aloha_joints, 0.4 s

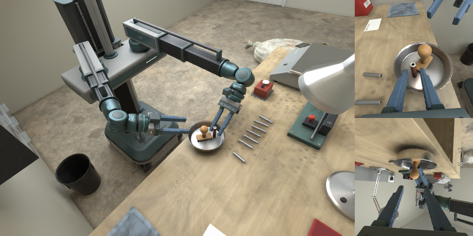R joints 19 65 78 70 -71 -83, 707 -175 903, 60 73 -33, -77 64 0, 48. L joints -5 151 186 50 -87 93, 784 -74 828, -1 -77 -64, -100 0 1, 28. Torso joints 493. Camera 1038 -507 1459, -50 46 -74, 74 66 -9
[-0.084, 0.151, 0.186, 0.872, -1.512, 1.626, 0.35, 0.334, 0.065, 0.078, 1.215, -1.234, -1.451, 0.60, 0.493]

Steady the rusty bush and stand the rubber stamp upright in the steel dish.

[-0.040, 0.150, 0.185, 0.946, -1.543, 1.598, 0.35, 0.334, 0.065, 0.078, 1.215, -1.234, -1.451, 0.60, 0.493]
